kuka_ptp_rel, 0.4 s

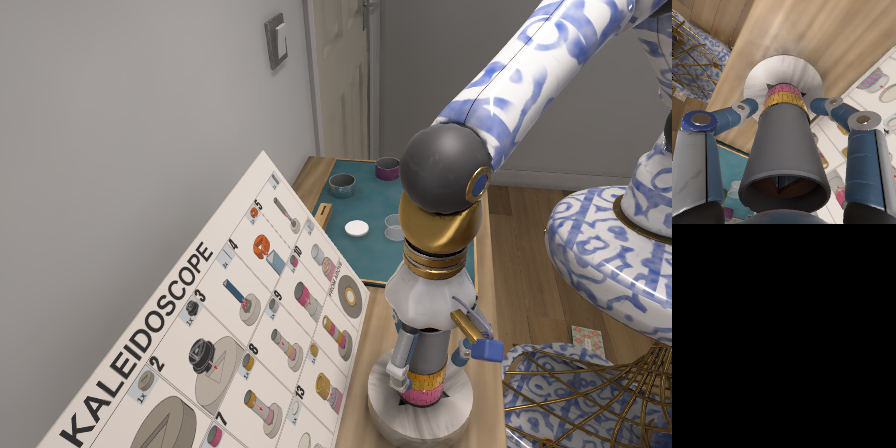R joints -56 41 17 77 -12 63 46, 274 506 927, 0 1 -100, 88 48 0, 67, tips 0 -41 146, 36 21 147, -35 20 146. Torso joints 498. Base. Camera 158 806 1364, 49 -63 -61, -81 -58 -5

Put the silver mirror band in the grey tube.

PTP_REL {A1 0.08, A2 -1.36, A3 0.25, A4 -0.98, A5 0.40, A6 2.27, A7 -0.25}
GRIP(74.0)
